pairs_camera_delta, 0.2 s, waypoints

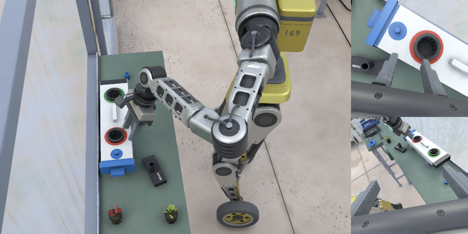R -18 -434 1351, -23 96 -16, -96 -19 22, 110. L -140 43 1239, -38 73 57, -41 -68 60, 40. Base. Camera 1971, 0 -63 -78

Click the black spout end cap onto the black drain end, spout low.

L: position x=+23 y=+15 z=+2 rotation rx=-3.0 ry=-8.0 rz=-2.8 | base forward=+0 left=+0 turn_left=+0.0
